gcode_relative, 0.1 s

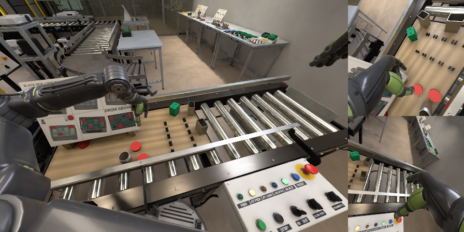R 404 -294 436, 0 0 -100, 100 0 0, 96, tips 15 -12 123, 21 106 124, 4 106 125, -13 107 122, -28 104 102. L 419 215 164, -29 0 -96, -96 2 29, 37, tips 15 -11 124, 15 -83 126, 6 -44 74, -10 -40 66, -22 -39 60. Base. Head 10 47. Camera 101 14 558, 67 12 -73, 17 -98 0

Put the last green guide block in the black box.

T2 G91 G1 X6.5 Y-14.1 Z-1.1 A-1.0 B0.0 C4.1 S36.9
